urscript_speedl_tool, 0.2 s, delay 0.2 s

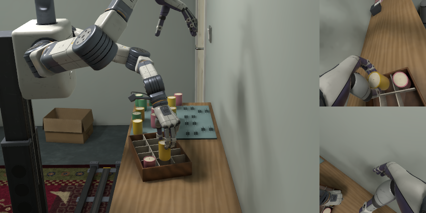R 47 237 1356, 0 100 0, 100 0 6, 96, tips 15 -12 123, 21 106 124, 4 106 125, -13 107 122, -28 104 102. L 5 653 1386, 0 100 0, -48 0 88, 39, tips 15 -18 124, 24 -72 125, 7 -72 126, -10 -42 56, -22 -41 51. Base. Camera 786, -1 34 94, 100 2 0

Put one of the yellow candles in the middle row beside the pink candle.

speedl(in_tool([0.000, 0.000, 0.000, 0.00, 0.00, 0.00]), a=5) # right
rq_move(0) # right
set_thumb([0.000, 0.000, 0.000]) # right
set_index([0.000, 0.000, 0.000]) # right
set_middle([0.000, 0.000, 0.000]) # right
set_ring([0.000, 0.000, 0.000]) # right
set_little([0.000, 0.000, 0.000]) # right
speedl(in_tool([-0.001, 0.000, 0.098, 0.01, -0.04, -0.04]), a=5) # left
rq_move(189) # left
set_thumb([0.000, 0.000, 0.000]) # left
set_index([0.000, 0.000, 0.000]) # left
set_middle([0.000, 0.000, 0.000]) # left
set_ring([0.000, 0.000, 0.000]) # left
set_little([0.000, 0.000, 0.000]) # left
set_base([0.000, 0.000, 0.00])
